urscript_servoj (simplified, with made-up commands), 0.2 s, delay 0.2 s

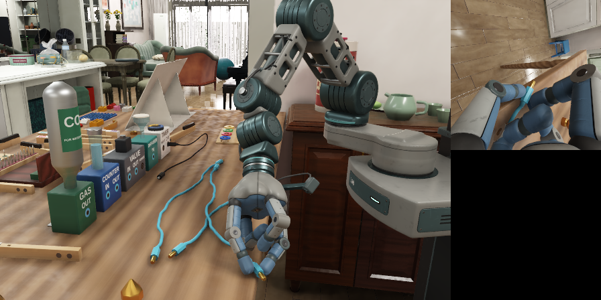R joints 59 -90 40 110 -32 -7 23, 480 272 13, 17 73 -67, 93 11 36, 10, tips 0 -14 158, 21 0 125, 0 15 161, 23 0 99. Torso joints 519. Base. Camera 616 820 380, -14 -95 -29, -99 15 0
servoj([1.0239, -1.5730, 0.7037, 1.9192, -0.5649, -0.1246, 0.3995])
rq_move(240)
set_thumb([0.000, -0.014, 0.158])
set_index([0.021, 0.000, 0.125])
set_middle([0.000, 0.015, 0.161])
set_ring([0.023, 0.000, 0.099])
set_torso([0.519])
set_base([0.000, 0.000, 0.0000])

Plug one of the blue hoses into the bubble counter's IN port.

servoj([0.9984, -1.5147, 0.6795, 1.8790, -0.6059, -0.0074, 0.4309])
rq_move(255)
set_thumb([0.000, -0.010, 0.156])
set_middle([0.000, 0.008, 0.158])
set_ring([0.024, 0.000, 0.098])
set_base([0.000, 0.000, 0.0004])
